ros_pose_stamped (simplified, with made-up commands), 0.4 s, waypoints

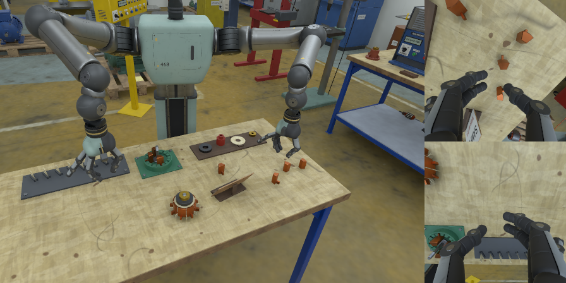R 584 -269 158, 0 -1 -100, 37 -93 1, 30, tips 0 -24 145, 23 22 146, 0 23 146, -23 102 130. L 481 393 105, 1 0 -100, 77 64 0, 29, tips 0 24 145, 23 -23 147, 0 -22 146, -23 -102 129. Base. Camera 1311 -75 771, -80 17 -57, 17 98 5
right_pose: {position: {x: 0.5836, y: -0.2685, z: 0.1579}, orientation: {x: 0.982, y: 0.190, z: 0.000, w: 0.005}}
right_gripper: {position: 0.0297}
right_thumb: {thumb_x: 0.0000, thumb_y: -0.0244, thumb_z: 0.1447}
right_index: {index_x: 0.0230, index_y: 0.0225, index_z: 0.1463}
right_middle: {middle_x: 0.0000, middle_y: 0.0230, middle_z: 0.1464}
right_ring: {ring_x: -0.0230, ring_y: 0.1022, ring_z: 0.1296}
left_pose: {position: {x: 0.4809, y: 0.3927, z: 0.1051}, orientation: {x: 0.424, y: 0.905, z: 0.000, w: 0.004}}
left_gripper: {position: 0.0288}
left_thumb: {thumb_x: 0.0000, thumb_y: 0.0241, thumb_z: 0.1448}
left_index: {index_x: 0.0230, index_y: -0.0226, index_z: 0.1468}
left_middle: {middle_x: 0.0000, middle_y: -0.0223, middle_z: 0.1463}
left_ring: {ring_x: -0.0230, ring_y: -0.1020, ring_z: 0.1290}
base: {forward: 0.0000, left: 0.0000, turn_left: 0.000}

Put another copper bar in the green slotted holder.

right_pose: {position: {x: 0.5840, y: -0.2692, z: 0.1574}, orientation: {x: 0.983, y: 0.186, z: -0.001, w: 0.006}}
right_gripper: {position: 0.0299}
right_thumb: {thumb_x: 0.0000, thumb_y: -0.0246, thumb_z: 0.1446}
right_index: {index_x: 0.0230, index_y: 0.0224, index_z: 0.1463}
right_middle: {middle_x: 0.0000, middle_y: 0.0233, middle_z: 0.1462}
right_ring: {ring_x: -0.0230, ring_y: 0.1024, ring_z: 0.1294}
left_pose: {position: {x: 0.4873, y: 0.4252, z: 0.0786}, orientation: {x: 0.364, y: 0.931, z: 0.002, w: 0.004}}
left_gripper: {position: 0.0293}
left_thumb: {thumb_x: 0.0000, thumb_y: 0.0240, thumb_z: 0.1450}
left_index: {index_x: 0.0230, index_y: -0.0233, index_z: 0.1468}
left_middle: {middle_x: 0.0000, middle_y: -0.0222, middle_z: 0.1464}
left_ring: {ring_x: -0.0230, ring_y: -0.1010, ring_z: 0.1303}
base: {forward: -0.0002, left: -0.0001, turn_left: 0.000}
